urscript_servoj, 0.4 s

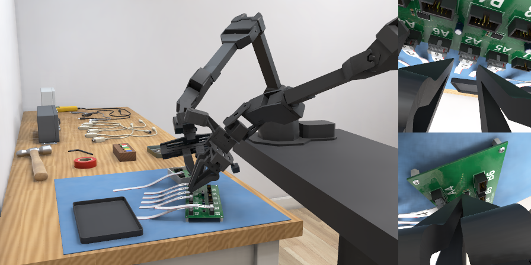R joints 35 33 96 55 42 -83, 415 -83 31, -4 64 -77, -97 14 17, 0. L joints 62 48 66 -42 47 74, 443 -29 41, 63 -13 -77, 20 98 0, 24. Camera 622 851 331, -21 -96 -19, -98 22 0
servoj([0.6141, 0.5766, 1.6808, 0.9645, 0.7334, -1.4492]) # right
rq_move(255) # right
servoj([1.0763, 0.8308, 1.1487, -0.7376, 0.8170, 1.2948]) # left
rq_move(162) # left

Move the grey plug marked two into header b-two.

servoj([0.6176, 0.5957, 1.6741, 0.9889, 0.7201, -1.4714]) # right
servoj([1.0760, 0.8327, 1.1570, -0.7413, 0.8102, 1.3013]) # left
